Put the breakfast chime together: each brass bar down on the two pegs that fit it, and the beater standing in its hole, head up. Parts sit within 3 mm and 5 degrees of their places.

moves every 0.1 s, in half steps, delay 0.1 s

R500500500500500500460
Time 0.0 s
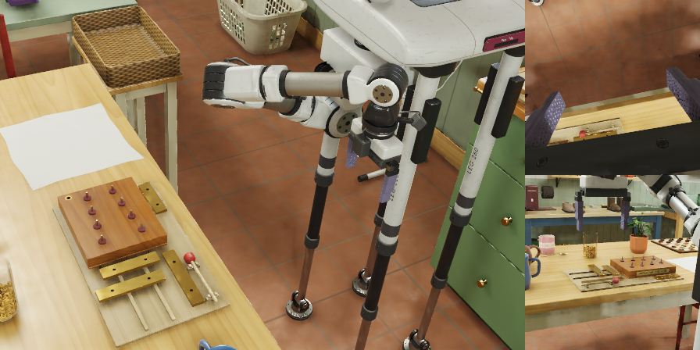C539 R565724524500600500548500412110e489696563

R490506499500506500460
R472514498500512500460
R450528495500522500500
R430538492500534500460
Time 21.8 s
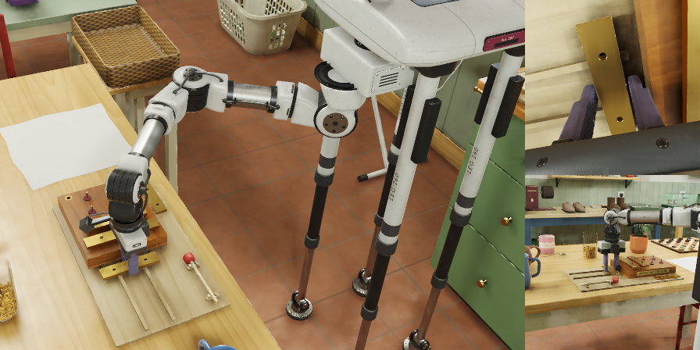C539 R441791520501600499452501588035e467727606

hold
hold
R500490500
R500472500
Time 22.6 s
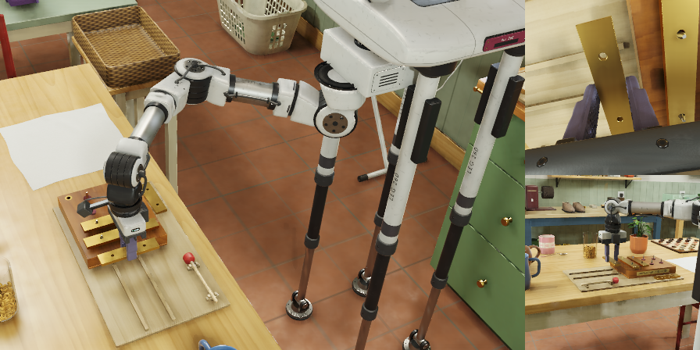C539 R440777522500600499452501588030e468720608

R461476584
R456490594
R456496594
R456498594
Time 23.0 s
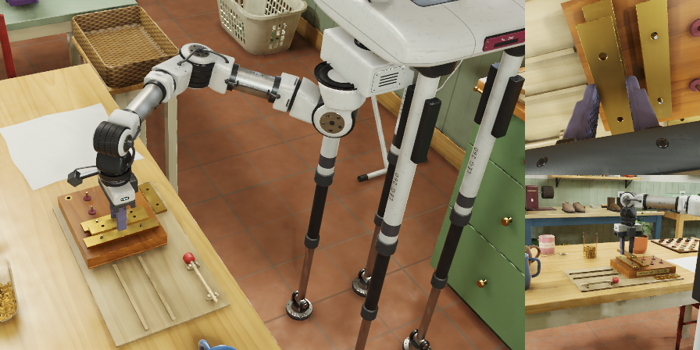C539 R431774541500600499452501588030e470719623

R458500590
R461502584
R470508564
R484518535e505518522
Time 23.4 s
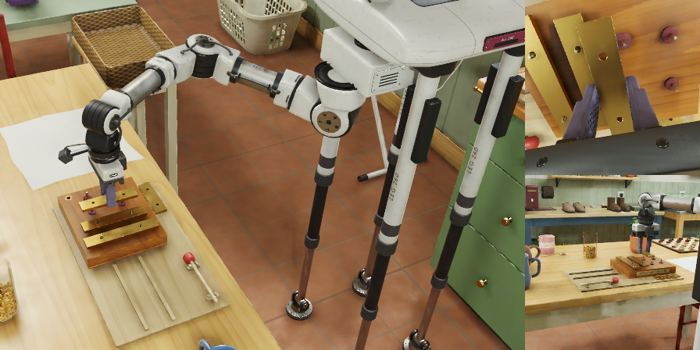C539 R423774557500600499452501588030e472719632

R493518514
hold
hold
hold
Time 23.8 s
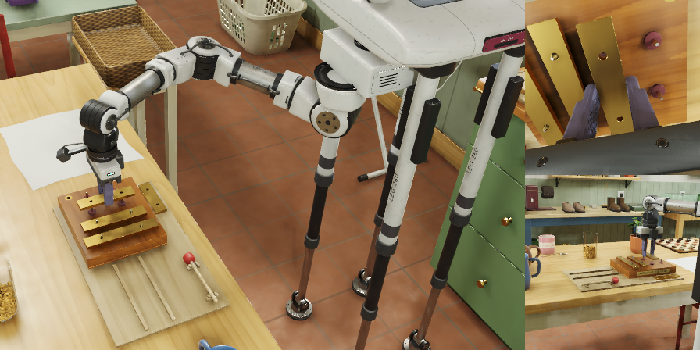C539 R422777560500600499452501588030e473722635

hold
R500502498
R500504498500500502500
R500508500
R500508500
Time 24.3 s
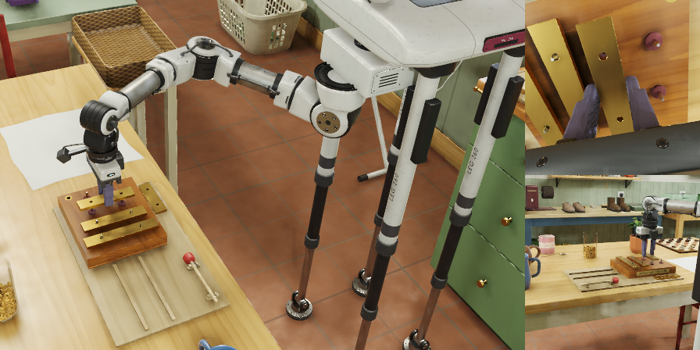C539 R422778559500600499452501588030e473722635

R500508500
R500508500
R500510500
R500510500
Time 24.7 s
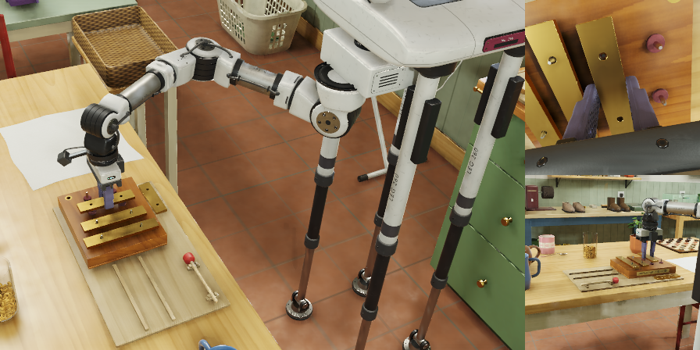C539 R422780559500600499452501588030e473723635

R500508500
R500506500
R500506500
hold
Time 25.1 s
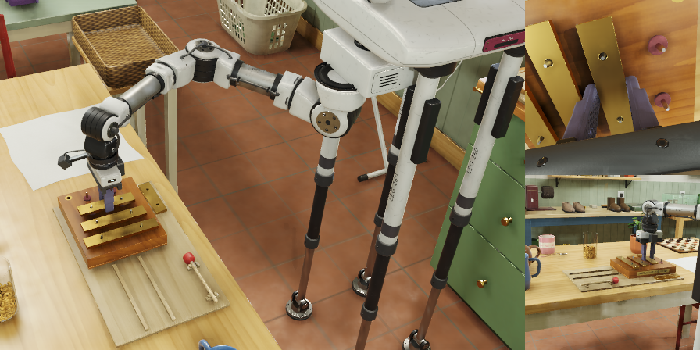C539 R422782560500600499452501588030e472724635

R500502500500500500510
R500500500500500500508
hold
hold
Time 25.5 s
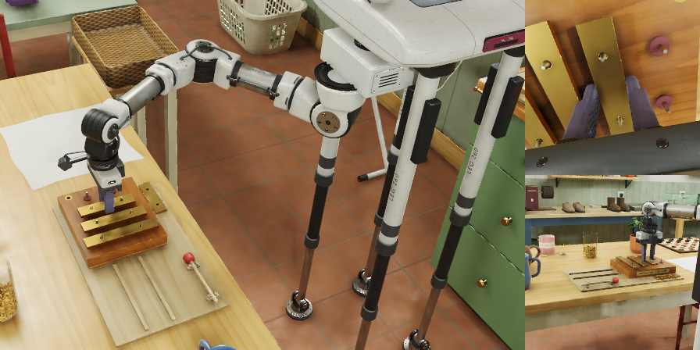C539 R422783560500600499452501588030e472725635

hold
hold
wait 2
R500480500
R502460500500496500462
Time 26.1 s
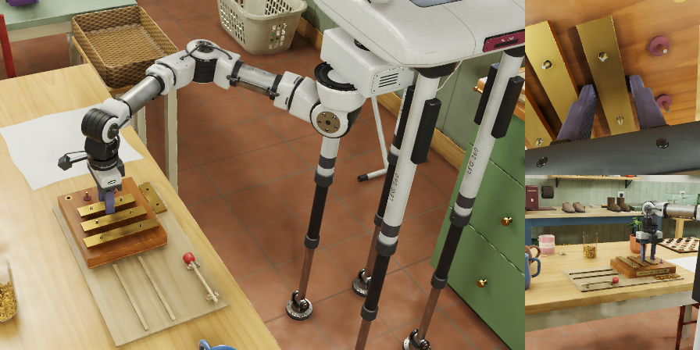C539 R422783560500600499452501588038e472724635

R511454509500480500500
R523464517500460500500
R529480522500446500500
R533494524500440500500
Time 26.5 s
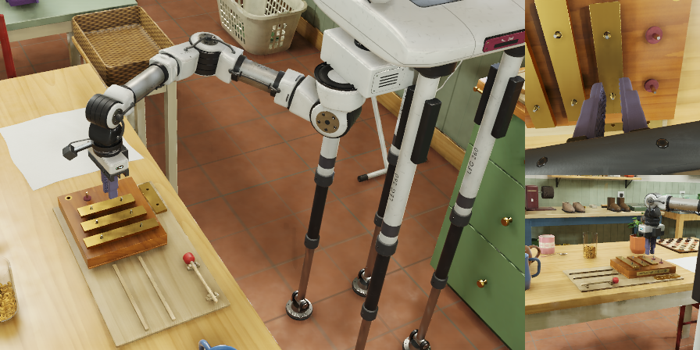C539 R425774562499600499435500576009e474720638

R536502526500436498500
R536502526500436498500
R534502526500436500500
R534502526500436500500
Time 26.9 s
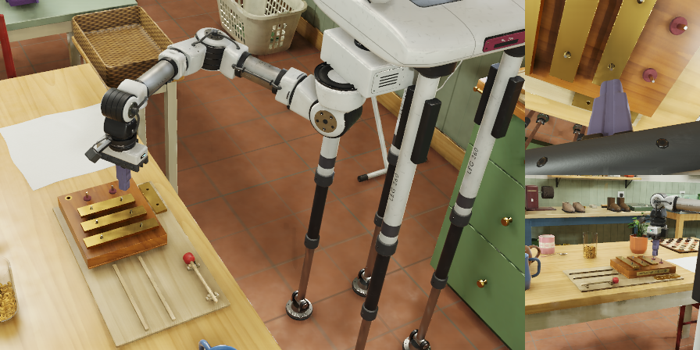C539 R433774568500600498405500532000e478722648

R534502526502436500500
R535502524502436500500
R537502524500436498500
R536504526500436498500e518520533
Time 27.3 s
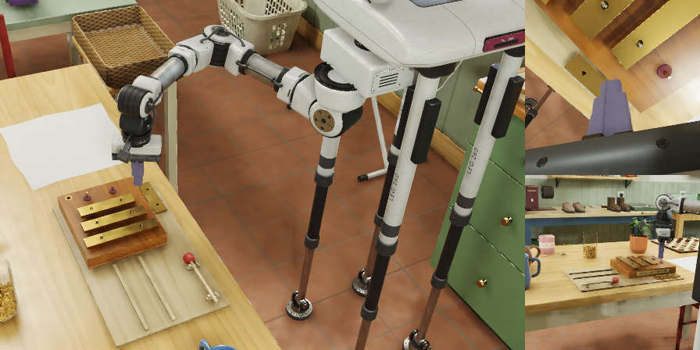C539 R440774573499600499400499490000e481723653

R533516524500442500500
R527530520500450500500
R517536513502468500500
R508534504
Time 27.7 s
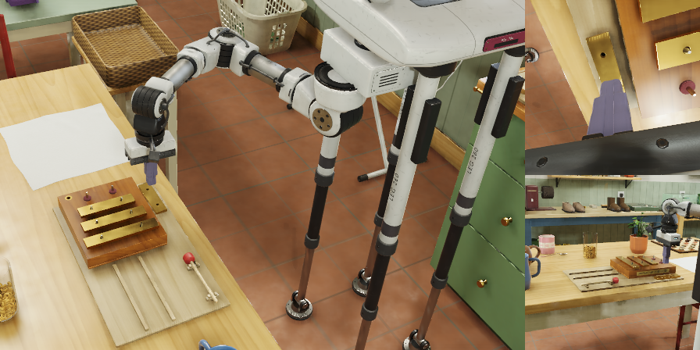C539 R446779578500600499412499452000e485727660

R502522500500498498500
hold
hold
hold
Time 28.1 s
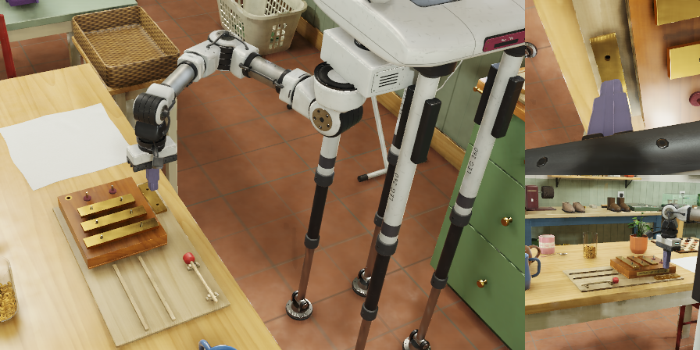C539 R447783578501600499414500450000e485730660

R498510504
R495520510
R495528512
R495532510500502502500
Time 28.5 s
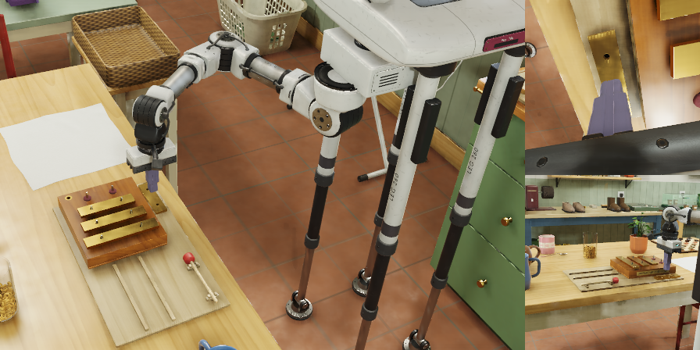C539 R446785579501600499414500450000e486731661

R498532506
R500528502500500500500
R500518500
R502510500
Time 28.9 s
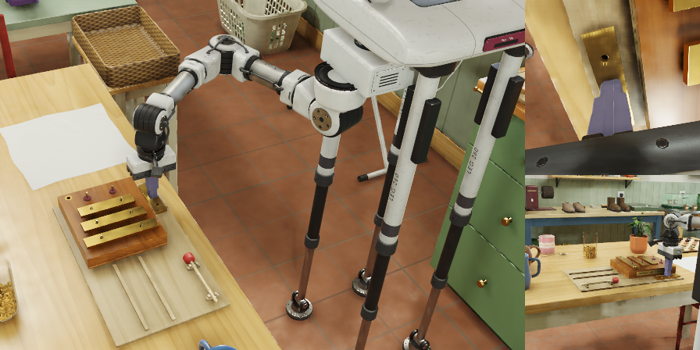C539 R446792581500600499413500450000e486734662

R504506500
R506506502
R508506504
R510506505500500498537
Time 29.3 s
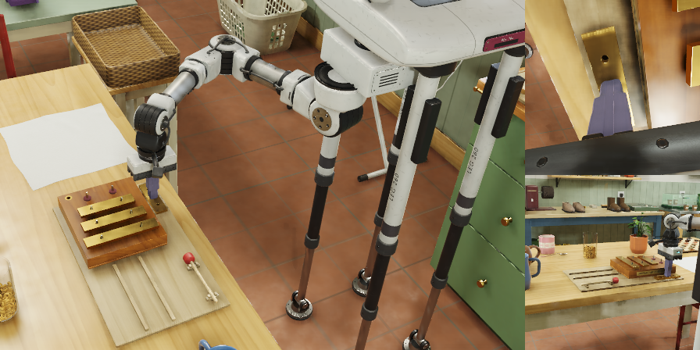C539 R446792581500600499413499450000e486734662

R508500502
R504494502
R500494500
hold
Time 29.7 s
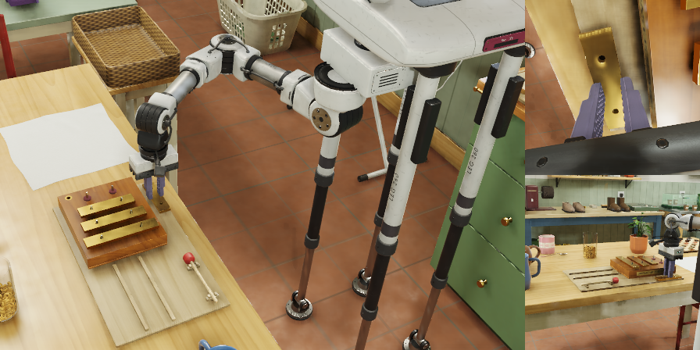C539 R447791581500600499413500450026e487734663

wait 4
R500500500500500500503
hold
hold
hold
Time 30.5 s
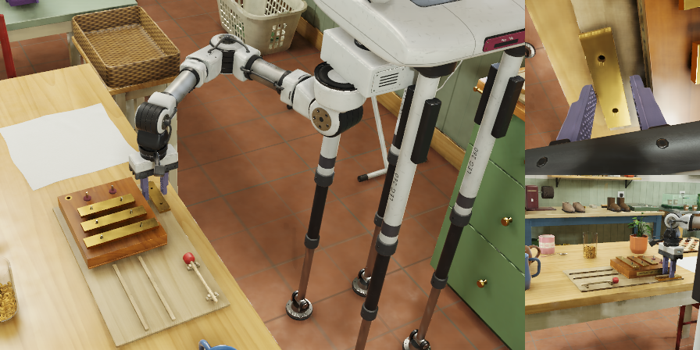C539 R447791581501600499413500450040e487734663

R502504502
R504510502500502502500
R504514502
R504510500500502500500
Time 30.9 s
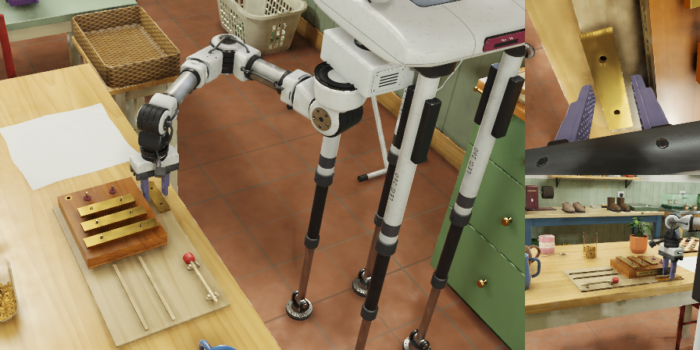C539 R448792582500600499413499451040e487734663

R502506500500502500480
R500502500500500500500
hold
hold
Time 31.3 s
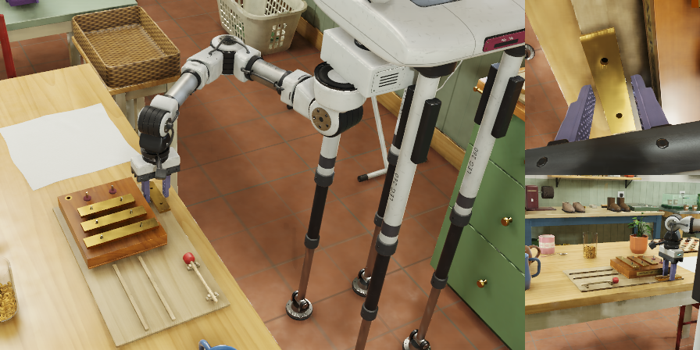C539 R448794582500600499413499451038e488735664

hold
hold
R500490500
R500472500
R500444500
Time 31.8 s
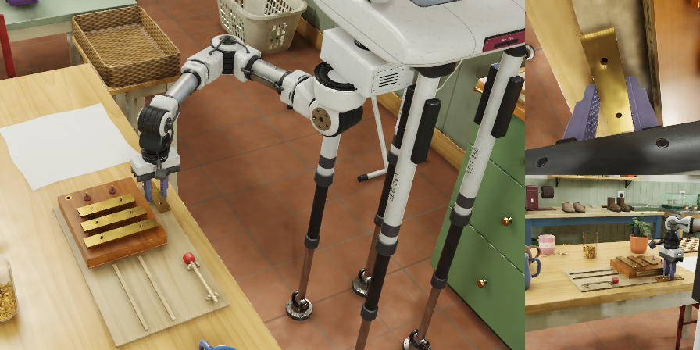C539 R448793582500600499413499451030e488735664

R500418502
R490418499500514500500
R474438492500534500500
R463464488500550498500
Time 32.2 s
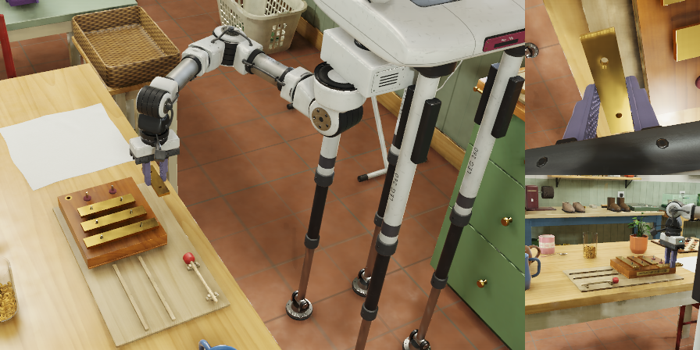C539 R448778582500600499411499455030e488727663

R457486487500558500500
R457496487500560500500
R457498485500560500500
R457498485500560500500
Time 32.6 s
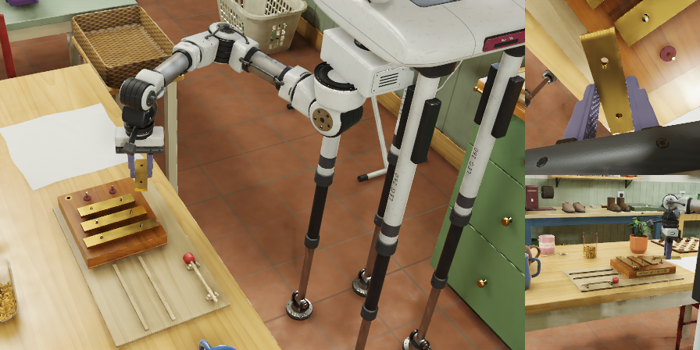C539 R439774579500600499400500494030e484723657

R455500485500560502500e482498471
R455500485500560502500e482502471
R457498487500560500500
R457498487500560500500
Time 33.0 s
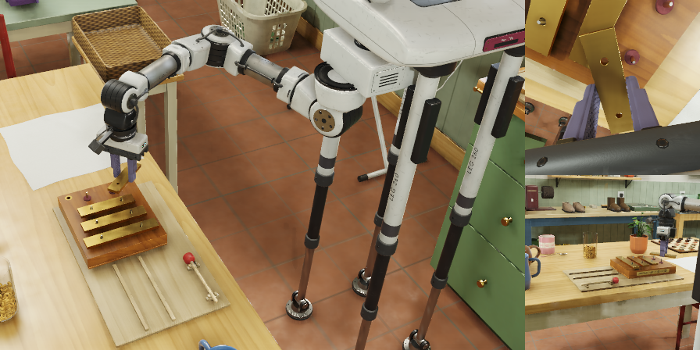C539 R429774576500600499408501539030e480722651

R457498485500560502500
R459500485500558502500
R461500488500554500500
R469506490500542500500
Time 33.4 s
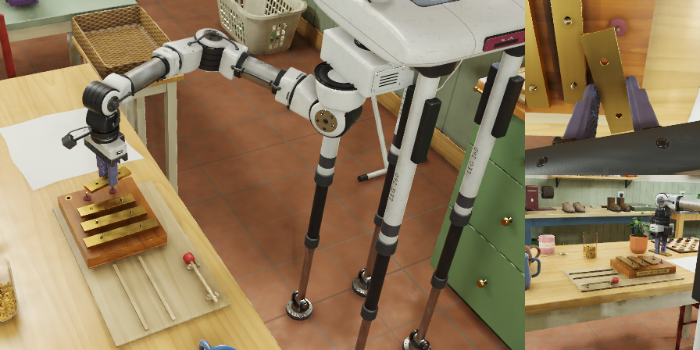C539 R420774573500600499434501575030e476721644

R482518495500524502500
R494518500500510502500
R498508500500504500500
hold
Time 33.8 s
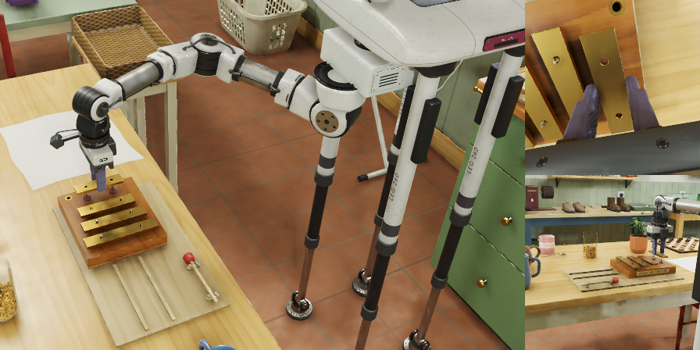C539 R415777571500600499452501587030e475722640

hold
hold
R502502500
R502504498
R502508498
